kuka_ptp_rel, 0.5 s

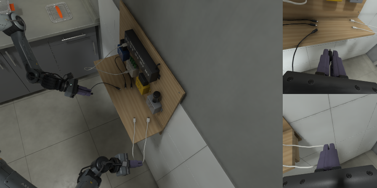R joints 51 57 -120 91 44 -49 -90, 513 -412 35, 84 -26 -48, -29 -96 0, 2. L joints 34 40 -104 108 47 -37 -139, 421 56 72, 80 -38 -47, -43 -90 0, 10. Torso joints 585. Base. Camera 341 -545 1055, 31 41 -86, 89 -45 10

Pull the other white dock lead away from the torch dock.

R: PTP_REL {A1 -8.51, A2 -9.38, A3 -1.33, A4 3.57, A5 31.66, A6 -15.23, A7 -22.23}
R: GRIP(0.0)
L: PTP_REL {A1 0.92, A2 -19.79, A3 8.18, A4 -12.36, A5 9.62, A6 -16.57, A7 -6.94}
L: GRIP(0.0)
SET_torso({t1 -1.3})
